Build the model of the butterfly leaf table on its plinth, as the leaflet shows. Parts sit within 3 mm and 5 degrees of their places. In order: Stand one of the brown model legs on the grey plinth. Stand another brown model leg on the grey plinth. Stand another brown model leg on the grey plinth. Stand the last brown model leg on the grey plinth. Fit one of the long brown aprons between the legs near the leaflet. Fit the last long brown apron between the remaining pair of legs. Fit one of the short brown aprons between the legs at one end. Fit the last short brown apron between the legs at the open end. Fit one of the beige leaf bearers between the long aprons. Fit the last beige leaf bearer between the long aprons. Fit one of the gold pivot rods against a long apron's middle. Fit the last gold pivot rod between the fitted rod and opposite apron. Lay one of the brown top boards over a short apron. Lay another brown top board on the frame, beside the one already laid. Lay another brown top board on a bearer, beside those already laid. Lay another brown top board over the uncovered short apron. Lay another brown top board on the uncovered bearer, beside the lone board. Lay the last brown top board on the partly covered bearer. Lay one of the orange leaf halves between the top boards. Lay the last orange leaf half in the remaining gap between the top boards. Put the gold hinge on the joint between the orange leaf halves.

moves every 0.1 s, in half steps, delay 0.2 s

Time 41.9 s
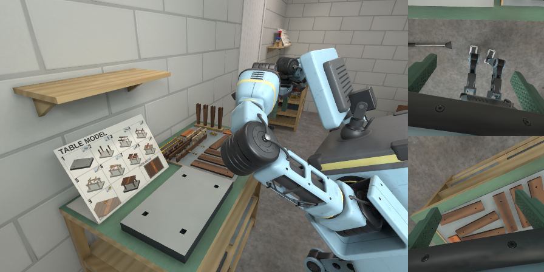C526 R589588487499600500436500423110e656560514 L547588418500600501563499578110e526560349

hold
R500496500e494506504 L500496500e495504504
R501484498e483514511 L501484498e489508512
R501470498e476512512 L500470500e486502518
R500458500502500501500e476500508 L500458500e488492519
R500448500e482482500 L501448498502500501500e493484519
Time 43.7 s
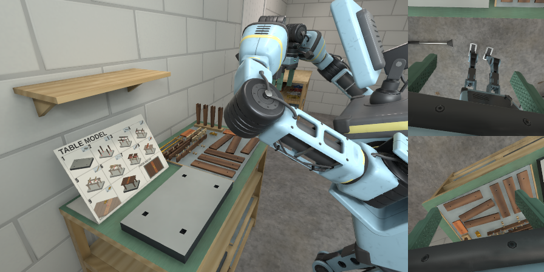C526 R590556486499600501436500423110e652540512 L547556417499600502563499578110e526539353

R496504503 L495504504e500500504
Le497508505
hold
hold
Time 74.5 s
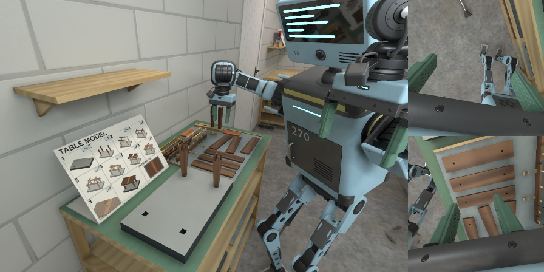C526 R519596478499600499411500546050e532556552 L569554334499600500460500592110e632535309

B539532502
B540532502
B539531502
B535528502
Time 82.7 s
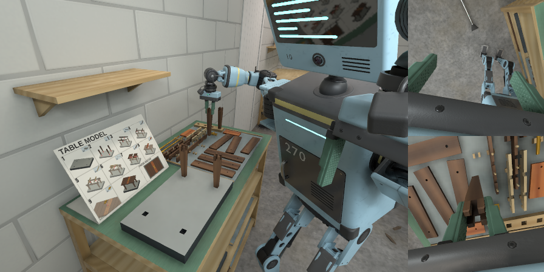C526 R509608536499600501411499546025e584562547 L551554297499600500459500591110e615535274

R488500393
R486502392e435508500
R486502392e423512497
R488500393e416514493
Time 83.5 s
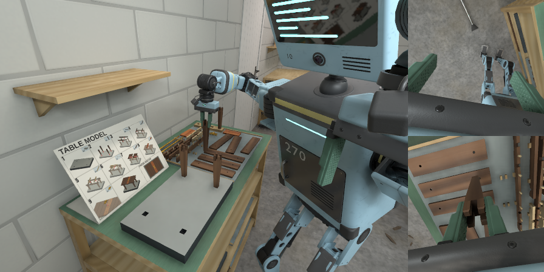C526 R503608492499600500411499546025e558564545 L551554297499600500459500591110e616534274

R488500393
R485500393
R482500394
R478502394
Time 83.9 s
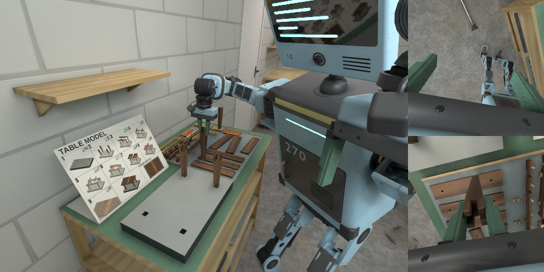C526 R500608466499600500411499546025e528570532 L551554297499600500459500591110e616535274

R471502395
R464500399e421510403
R455500403e434504405
R449500406e445494411
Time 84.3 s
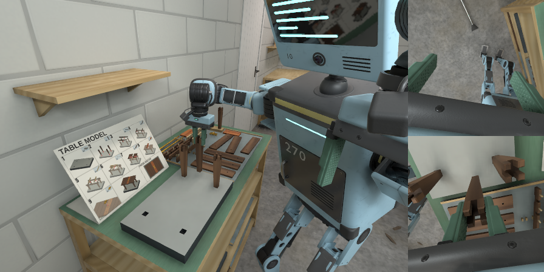C526 R495609443500600500411500546025e508575512 L551554297499600500459500591110e616535274

R443500410e454484414
R436500415e462486413
R427498420
R422502424
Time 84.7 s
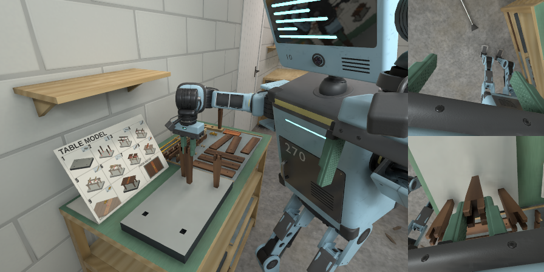C526 R485609425500600500411500546025e500573498 L551554297500600500459500591110e615535274

R421500426
R420500428
R419500429
R420502432
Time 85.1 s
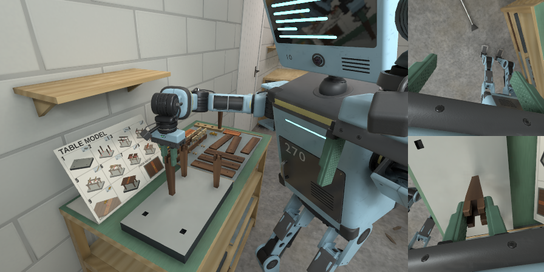C526 R467609405500600500411500546025e493571473 L551554297499600500459500591110e615535274

R434510444
R453516460
R473516482
R488512496
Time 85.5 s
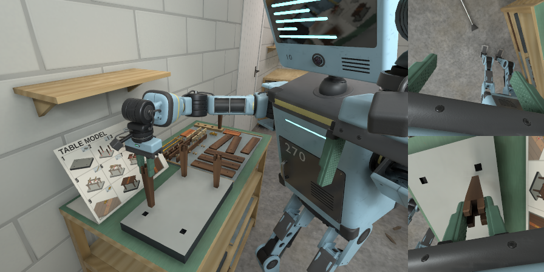C526 R453610393500600500411500546025e493570457 L551554297499600500459500591110e615535274

R498510504
R501508503
R500506500
hold
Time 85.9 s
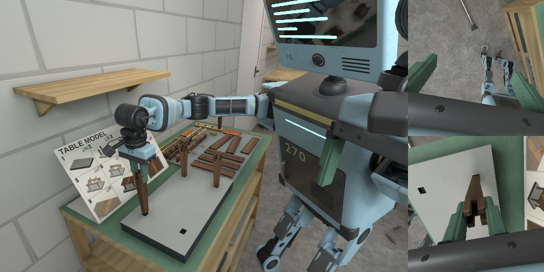C526 R450613390499600500411500546025e493571453 L551554297499600500459499591110e615535274

hold
hold
R499500502
R497504501
R497508501
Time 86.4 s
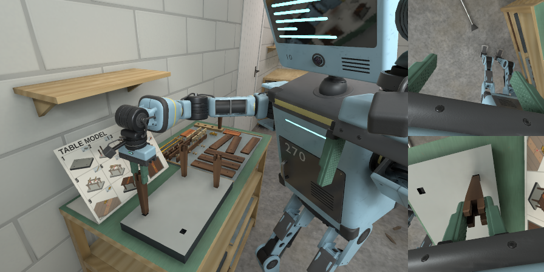C526 R450613390499600500411500546025e493571453 L551554297499600500459499591110e615535274

R498510499
R500510500
R500512500
R500512500
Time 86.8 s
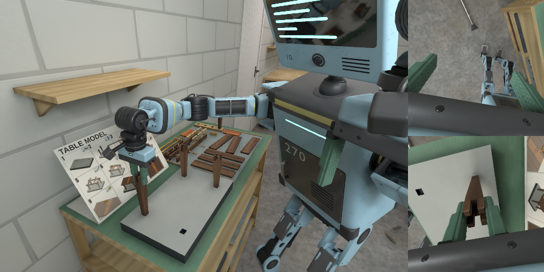C526 R450615390499600500411500546025e493572453 L551554297499600500459499591110e615535274

R500512500
R500510500
R500510500
R500508500
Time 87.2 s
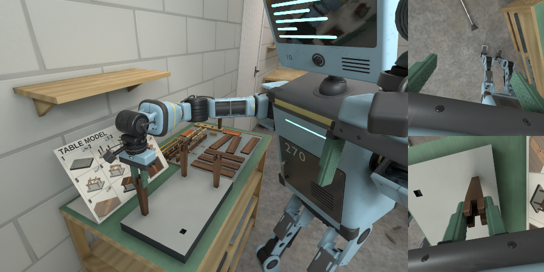C526 R450618390500600500411500546025e493573453 L551554297499600500459499591110e615535274

hold
hold
R500502500500500500525
hold
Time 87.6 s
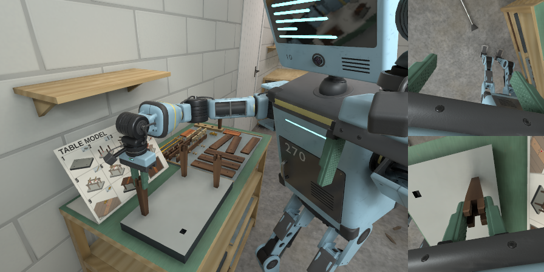C526 R450619390499600500411500546025e493574453 L551554297499600500459499591110e615535274

hold
hold
R500494500
R500472500
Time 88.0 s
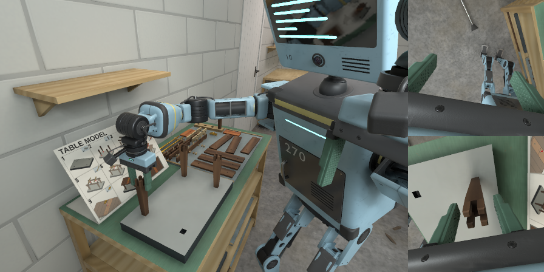C526 R450619390499600500411500546050e493574453 L551554297499600500459499591110e615535274

R502448505
R511432526
R520434553
R529460580
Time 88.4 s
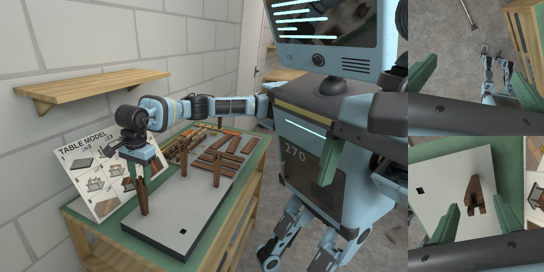C526 R451610392499600500411500545050e493569456 L551554297499600500459499591110e615535274

R537490598e503494612
R540504606e513492619
R541504604e522496615
R542506602
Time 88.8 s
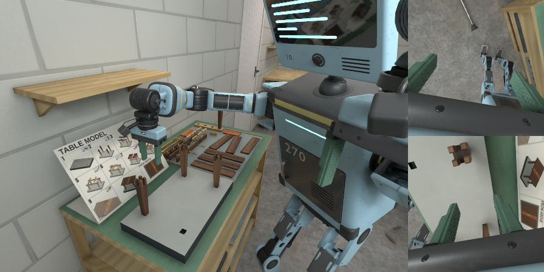C526 R457605409499600500411499546050e493568472 L551554297500600500459499591110e615535274

R541508604
R541504604
R541504604
R541506604
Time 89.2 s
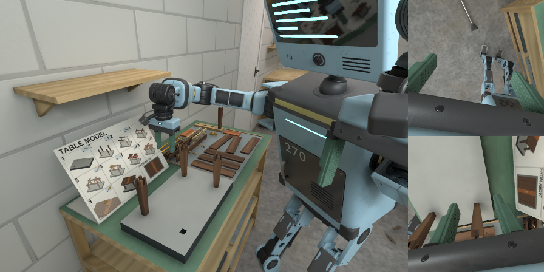C526 R466605431499600499411499546050e499568496 L551554297499600500459499591110e616535274

R541506604
R541504604
R539504603
R539504603
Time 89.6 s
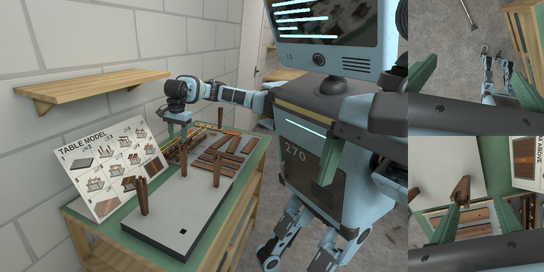C526 R475607454499600499411499545050e511569517 L551554297499600500459499591110e616535274

R540504601
R540504601
R540504601
R539504603
